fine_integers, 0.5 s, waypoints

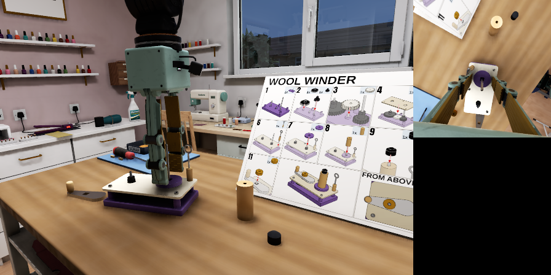R 635 53 86, 0 0 -100, -98 -20 0, 64. Base. Camera 207 -296 270, 84 49 -22, 50 -87 -4
63535,5331,8620,24265,-19911,4,6415,0,0,0

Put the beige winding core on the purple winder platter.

63883,1516,17902,25134,-18858,-43,4588,-20,14,-2
